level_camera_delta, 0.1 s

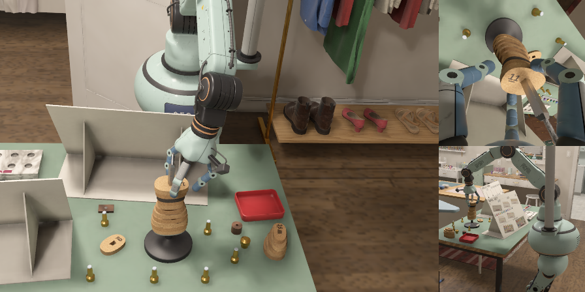R -15 796 945, -27 96 -6, -95 -27 -18, 62, tips 0 -37 146, 34 19 147, -35 20 147. Base. Camera 991, 5 58 81, 100 -9 0

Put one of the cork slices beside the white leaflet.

R500482500500500500485t500500500i494499499m506498499 B500500500
